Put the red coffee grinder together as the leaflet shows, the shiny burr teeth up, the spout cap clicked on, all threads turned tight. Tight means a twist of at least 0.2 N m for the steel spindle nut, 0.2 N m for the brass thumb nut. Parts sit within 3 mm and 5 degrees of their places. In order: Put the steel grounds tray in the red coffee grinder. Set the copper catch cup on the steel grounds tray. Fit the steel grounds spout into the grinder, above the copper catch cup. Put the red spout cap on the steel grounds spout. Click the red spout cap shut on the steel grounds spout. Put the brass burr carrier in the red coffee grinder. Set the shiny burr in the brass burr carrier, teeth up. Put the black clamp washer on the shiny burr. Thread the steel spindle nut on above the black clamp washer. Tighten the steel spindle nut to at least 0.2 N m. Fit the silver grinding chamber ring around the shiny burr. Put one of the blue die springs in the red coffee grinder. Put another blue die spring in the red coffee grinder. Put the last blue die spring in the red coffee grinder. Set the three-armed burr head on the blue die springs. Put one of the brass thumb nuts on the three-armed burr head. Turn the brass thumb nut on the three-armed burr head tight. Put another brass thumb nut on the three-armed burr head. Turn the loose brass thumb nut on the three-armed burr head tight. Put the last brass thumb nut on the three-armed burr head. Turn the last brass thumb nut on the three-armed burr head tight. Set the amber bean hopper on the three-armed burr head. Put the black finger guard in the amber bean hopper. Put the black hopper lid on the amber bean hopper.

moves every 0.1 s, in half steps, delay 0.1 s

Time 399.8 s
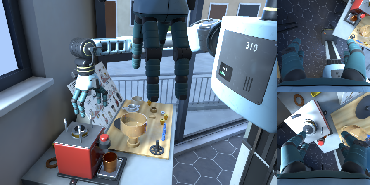C524 R461591419506600499561497579084t519451631i519550631m481549631r481450631e511540471 L508525327500600500482500598112t519566631i519434631m481434631r481566631e561484273

R604510602494480491500t500512500i500489500m500488500r500512500
R604514602496480491500t500511500i500489500m500488500r500511500
R604518602496480493500t500511500i500489500m500488500r500511500
R604520602496480493500t500510500i500488500m500489500r500512500
R602522602496480493500t500505500i500494500m500495500r500505500
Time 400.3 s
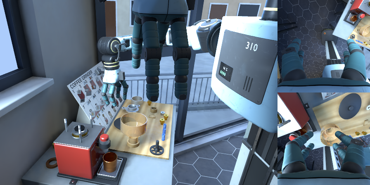C524 R482593441510599496549498587050t519468631i519535632m481532631r481466631e531536492 L508525327500600500482500598112t519566631i519434631m481434631r481566631e561484273

R602524602496480491500t500504500i500495500m500496500r500506500
R600526603496478491500t500504499i500495499m500495499r500505499
R600526603496478491500t500509498i500487497m500487497r500513497
R599528601496480493500t500500499i500498500m500499500r500501500e603442516
R599528601496480493500t500497501m500503501
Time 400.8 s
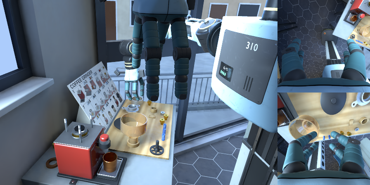C524 R503599463516599495535499594029t519478630i519523630m481521630r481478630e554524503 L508525327500600500482500598112t519566631i519434631m481434631r481566631e561484273

R599532599496480493500t500496501
R599536599496480493500
R597540597498480492500i500501500
R594546596498480492500
R592554594498480492500e533476491
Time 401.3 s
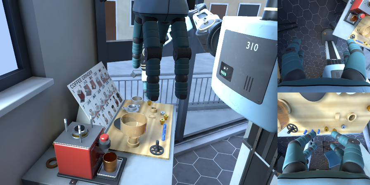C524 R523607484522597495521500598036t519474631i519526631m481526631r481474631e572513503 L508525327500600500482500598112t519566631i519434631m481434631r481566631e561484273

R589562590499482494500e526490495
R584574585
R576586577
R563600563
R548608546502498500500
